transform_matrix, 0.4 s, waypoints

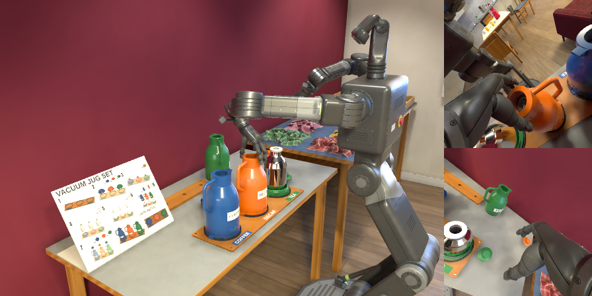R 401 -180 343, 0 0 -100, 100 0 0, 91, tips 15 -7 124, 24 98 127, 6 100 125, -10 40 66, -22 39 60. L 403 198 248, 0 0 -100, 100 -10 0, 94, tips 15 7 125, 23 -105 125, 6 -100 125, -10 -41 65, -21 -39 59. Base. Camera -392 1457 811, 57 -75 -33, -80 -60 -2
right matrix: -0.004 1.000 -0.004 0.401 1.000 0.004 0.002 -0.180 0.002 -0.004 -1.000 0.343; gripper: 0.091; thumb: 0.015 -0.007 0.124; index: 0.024 0.098 0.127; middle: 0.006 0.100 0.125; ring: -0.010 0.040 0.066; little: -0.022 0.039 0.060
left matrix: 0.097 0.995 0.000 0.403 0.995 -0.097 -0.001 0.198 -0.001 0.000 -1.000 0.248; gripper: 0.094; thumb: 0.015 0.007 0.125; index: 0.023 -0.105 0.125; middle: 0.006 -0.100 0.125; ring: -0.010 -0.041 0.065; little: -0.021 -0.039 0.059
base: 0.000 0.000 0.000

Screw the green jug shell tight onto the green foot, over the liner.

right gripper: 0.092; index: 0.023 0.102 0.125; middle: 0.006 0.101 0.125; little: -0.021 0.039 0.060
left matrix: -0.034 0.999 0.000 0.416 0.999 0.034 0.000 0.206 0.000 0.000 -1.000 0.303; gripper: 0.092; thumb: 0.015 0.007 0.124; index: 0.023 -0.100 0.126; middle: 0.006 -0.101 0.125; little: -0.021 -0.040 0.059
